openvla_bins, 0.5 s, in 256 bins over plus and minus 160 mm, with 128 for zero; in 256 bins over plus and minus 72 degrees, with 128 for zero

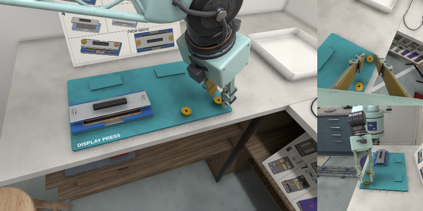R 175 -32 590, 32 38 86, 63 60 -50, 44. Base. Camera 461, 5 -67 -74

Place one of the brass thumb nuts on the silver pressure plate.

128 132 132 128 128 128 5 128 128 128
